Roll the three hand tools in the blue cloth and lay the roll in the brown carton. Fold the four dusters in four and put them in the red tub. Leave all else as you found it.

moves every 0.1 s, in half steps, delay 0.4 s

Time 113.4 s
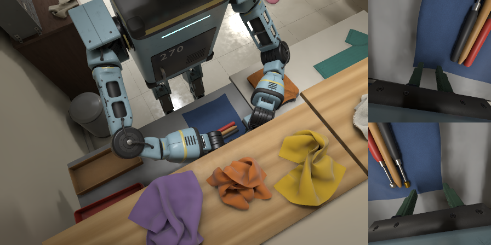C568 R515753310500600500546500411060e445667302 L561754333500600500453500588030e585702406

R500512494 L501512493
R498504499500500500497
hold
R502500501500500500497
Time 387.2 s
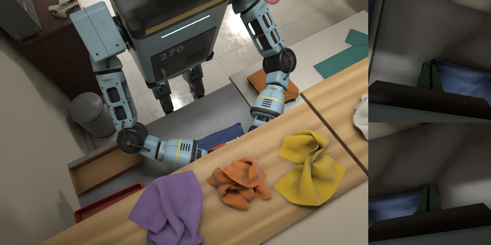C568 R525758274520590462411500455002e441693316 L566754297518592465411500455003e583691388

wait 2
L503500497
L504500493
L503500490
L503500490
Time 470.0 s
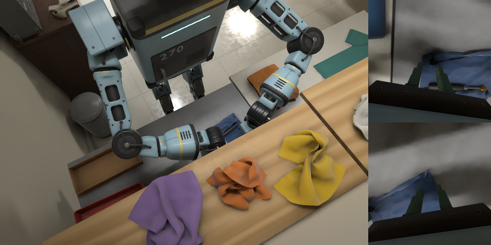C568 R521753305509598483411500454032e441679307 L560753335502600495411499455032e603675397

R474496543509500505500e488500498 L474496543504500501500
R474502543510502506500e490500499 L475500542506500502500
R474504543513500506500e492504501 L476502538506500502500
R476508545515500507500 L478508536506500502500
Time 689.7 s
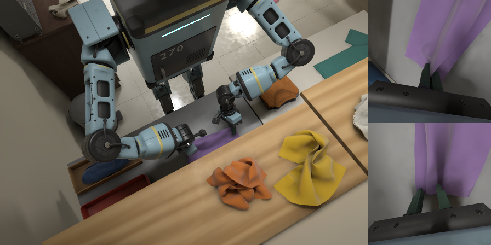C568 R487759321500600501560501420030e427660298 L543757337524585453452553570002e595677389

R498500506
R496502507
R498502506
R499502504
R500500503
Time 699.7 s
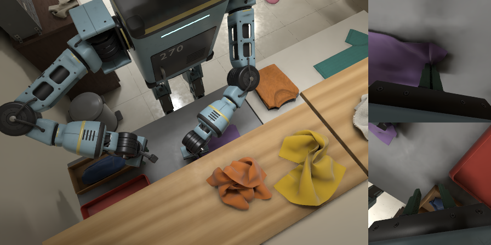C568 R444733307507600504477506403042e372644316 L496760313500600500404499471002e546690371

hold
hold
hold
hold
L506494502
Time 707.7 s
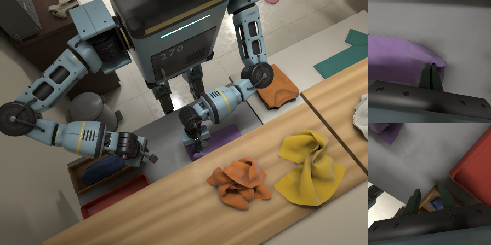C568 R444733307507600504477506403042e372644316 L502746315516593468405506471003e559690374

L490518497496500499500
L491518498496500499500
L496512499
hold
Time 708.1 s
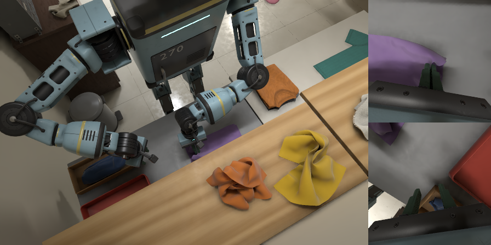C568 R444733307507600504477506403042e372644316 L499750315519592465405508470003e555692374

L500500500
hold
hold
L500496500494502500500
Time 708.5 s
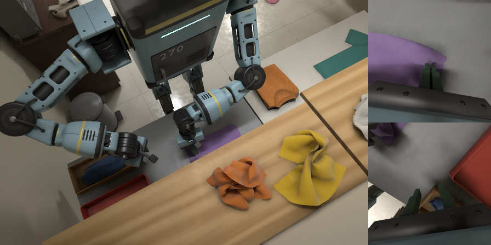C568 R444733307507600504477506403042e372644316 L498753314519591462405508470003e553693374

L503492500487504500500
L503492500484504500500
L501492498486506501500
L503494500486506501500
L502492501484506500500
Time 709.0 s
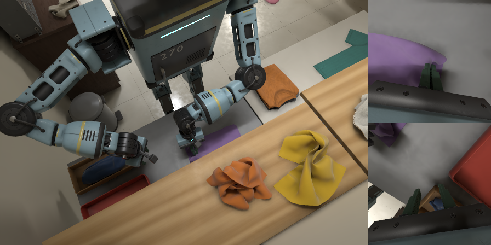C568 R444733307507600504477506403042e372644316 L497753314519590461405507470003e553693375

L502492501484504500500e516498503
L500492500486504501500
L501490498486506501500
L503492500486506501500
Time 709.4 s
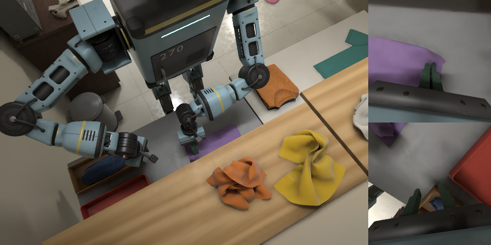C568 R444733307507600504477506403042e372644316 L498751314516584449403503474003e557694377

L503492500486504501500
L500492500486504501500
L500496500492504501500
L499498502497502500500
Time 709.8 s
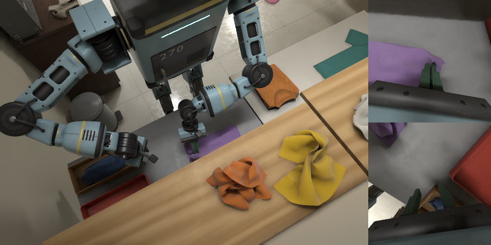C568 R444733307507600504477506403042e372644316 L499749314514578439403500478003e561694378

hold
L500500500
hold
R503500500500498500494 L500500500502500501500
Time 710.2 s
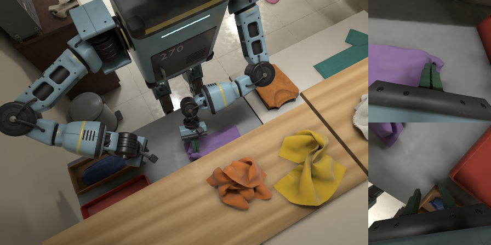C568 R444733307507600504477506403042e372644316 L499748314511573433402497480003e563695379

R516502503500490494500 L500500500505502507500
R530504507501482490494 L501500498510504513500
R536506510502478488500 L501502498513506516500
R538506511502478486494 L501502498514506514500
R538508511502476486500 L500502500514504514500
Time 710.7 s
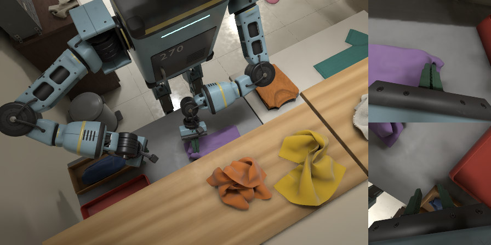C568 R445733307508600504479506402036e372644316 L499748314511574433402496481003e563695379

R536510507500476487494 L502500501513504516500e520488501
R536512507500478487500 L502502501513506516500
R536512507502478488494 L501500498513506516500
R538512508503478487500 L501502498513504516500
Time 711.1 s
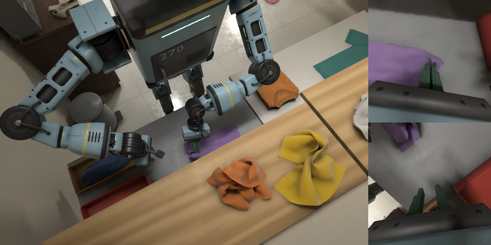C568 R453735309516598507496508400026e375645314 L499748314500580440402487483003e567694380

R536512507502478486495 L500502500513504516500
R536514507500480484500 L500502500511504517500
R536516507500484482497e518508491 L500500500512504520500
R537518505501484480500 L500500500510504522500
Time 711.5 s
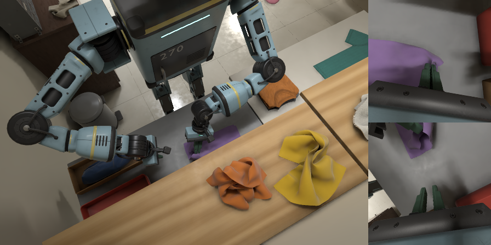C568 R460737311523597511512508401014e380647310 L499748314489584447404478485003e572692381

R536520504501482480497 L502502501510504522500
R537524505501482480500 L500506503510504522500
R536522504501484480500 L500500500510504522500
R536524504501484480500 L501502498512504520500
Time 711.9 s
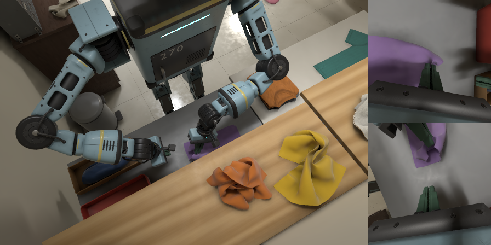C568 R469741313534593516529506405001e384649308 L499748314474586457408465485003e575691382

R534524503500484482500 L501500498510502519500
R520516501499490489500 L501500498505500512500
hold
R500500500
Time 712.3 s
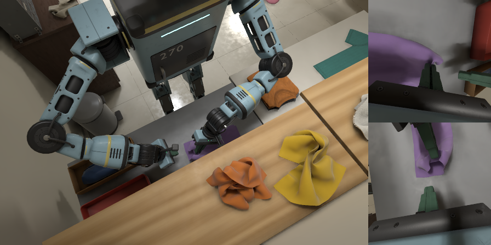C568 R478746314545586523543502410000e389653306 L499749314459584465414451484003e578690384

hold
hold
hold
hold
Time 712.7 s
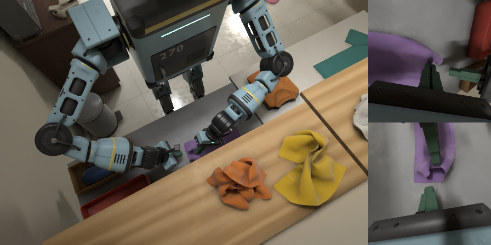C568 R481748314549583525548498412000e391657306 L499749314453582468418446483003e579690385

R504508495501500498500
R509514492
R512516492501500498500
R512514492500500497500
R513514497500500497500
R513514497501500498500
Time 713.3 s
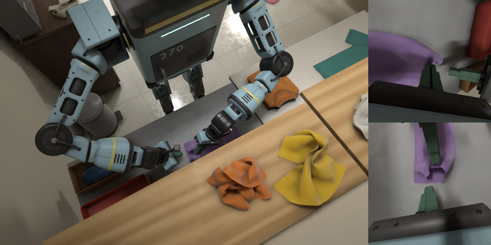C568 R482749313550583526548498412000e392658306 L499749314453582468418446483003e579690385

R513514500501500498500
R513514503
R515510504e516504493
R515510504e519502493
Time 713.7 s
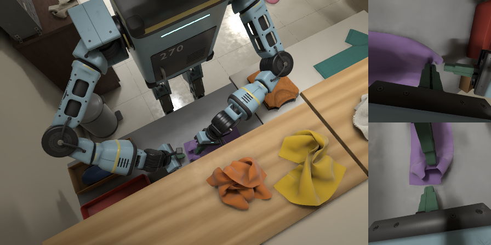C568 R484752312551582526548498412000e395661305 L499749314453582468418446483003e579690385

R516510506e518506494
R518506507e517506496
R516508509e517504496
R516504509e517502496
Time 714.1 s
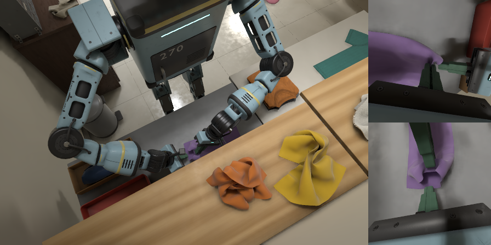C568 R487755313552581527548498412000e398663305 L499749314453582468418446483003e579691385

R515502510e514502496
R514502514e514502496
Re510500498
R503500503
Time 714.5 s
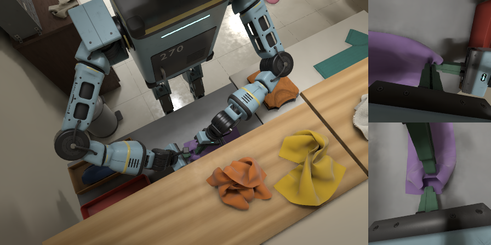C568 R491757314552581527548498412000e402665303 L499749314453582468418446483003e579691385

hold
hold
hold
hold
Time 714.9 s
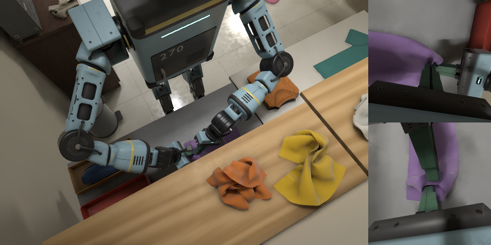C568 R494757316552581527548498412000e405665303 L499749314453582468418446483003e579691385

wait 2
R498500506
R497500513
R496500515 L499502502
R495500512
R494500513 L498504499
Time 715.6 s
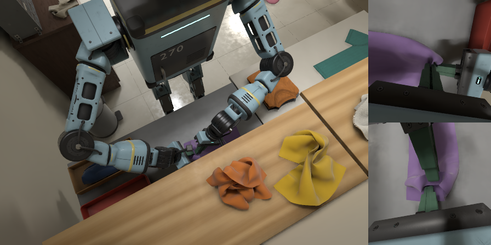C568 R494758316552581527548498412000e405665303 L499749314453582468418446483003e579691385

R494500513501500498500
R494500513 L500504500
R494500513 L500504500
R494500513e501492498 L500504500501500498500
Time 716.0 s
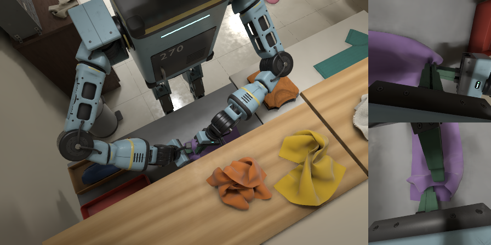C568 R493758319552581526548498412000e404664303 L499749314453582468418446483003e579691385

R493500512e500492497 L500504500
R493500512 L498506499501500498500
R491500514 L497508500501500498500
R491498511 L498504499500500497500
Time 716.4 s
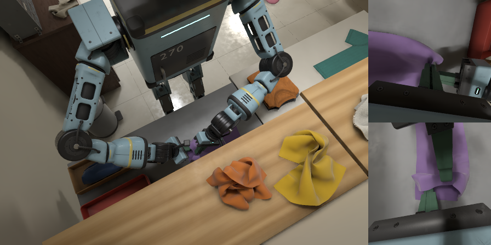C568 R492758322552581527548498412000e403664303 L499750314453582468418446483003e579691385

R489500509 L500506500501500496500
R494502508
L500502500
R500500500
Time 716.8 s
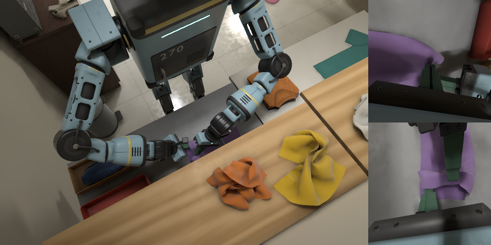C568 R490758325552581527548498412000e402664303 L499751314454583469417447483003e578691385

hold
R498500499
R490500497 L500506500505500494500e492490485
R480500493 L500512500512498486500
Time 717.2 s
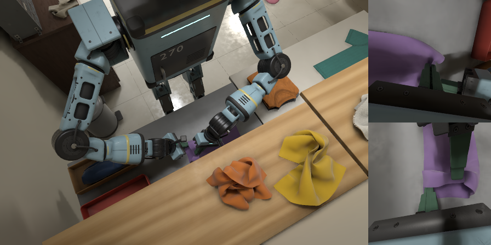C568 R489758326552581527548498412000e401664303 L499752314456584469416449482003e577691384

R477498494 L498512499514498483500
R477498494 L497512500514498480500
R480496493497500503500 L498508499514498480500
R481494495498500506500 L499508502515500482500
R483490496498500506500 L500506500514500483500
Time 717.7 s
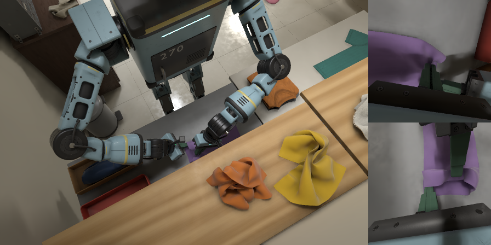C568 R486758326552581527548498412000e399663304 L499753314460587472414454480003e575690381

R481486497498500506500 L498504499514500483500
R483484496498500506500e478494508 L498504499514500483500
R484482494496500507500e477496509 L498504499511498483500
R483482496496500507500 L498502499507498488500
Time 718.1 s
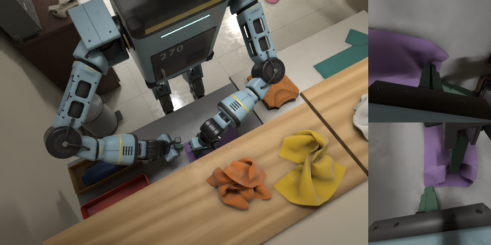C568 R482757324551582526548498412000e395661305 L498756314472594481409467475002e568687375

R485480493495500506500 L498500499505500491500
R485482496496500507500 L500502500504500493500
R484482494496500507500 L500502500504500493500
R484480494496500507500 L498500499504500493500
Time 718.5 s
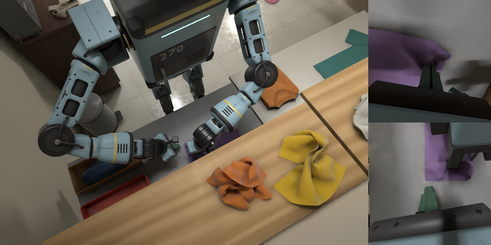C568 R478753323546585524548499412000e391659306 L498757314485599492406483472002e560685370

R485478493496500507500 L498500499505500491500
R485478493496500507500 L500500500505500491500
R485478493495500509500 L500500500504500493500
R485476493497500510500 L503500500504500493500
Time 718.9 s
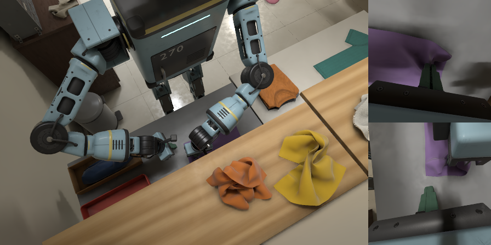C568 R474749322542588521548498412000e388656307 L498757313491599495405490471003e556684369

R487476494496500507500 L502500501504500493500
R493486496
hold
R500500500
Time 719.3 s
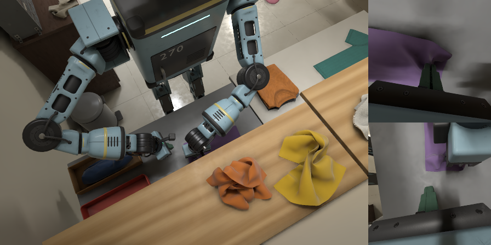C568 R471744320536591518548498412000e385653308 L498757313497600499404497471003e552683367

hold
L498500499500500500540
L494500498500500500540
L491500498500500500538
